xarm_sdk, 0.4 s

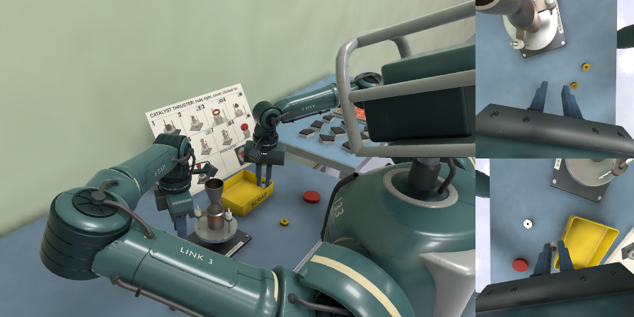R 438 -183 117, 0 1 -100, 86 50 1, 14. L 447 128 142, 0 1 -100, -87 49 0, 28. Base. Camera -29 497 672, 55 -67 -50, -77 -64 0
right.set_servo_cartesian([438.1, -182.7, 116.9, 179.6, -0.3, 120.1])
right.set_gripper_position(111)
left.set_servo_cartesian([446.9, 127.6, 141.6, 180.0, 0.3, -119.4])
left.set_gripper_position(217)
base.move(0.0, 0.0, 0.0)

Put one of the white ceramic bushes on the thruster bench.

right.set_servo_cartesian([418.2, -223.7, 44.3, 179.8, -0.3, 120.1])
right.set_gripper_position(66)
left.set_servo_cartesian([483.3, 50.2, 163.4, 180.1, 0.3, -119.4])
